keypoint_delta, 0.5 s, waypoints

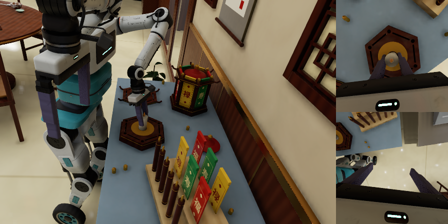R -180 364 460, 0 100 0, -19 0 -98, 128. L -14 748 960, 24 97 -11, -44 0 -90, 38. Base. Camera 834, 8 57 82, 99 -15 0

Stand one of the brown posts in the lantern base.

R500500500 L500493500494500485507500514 B500500500
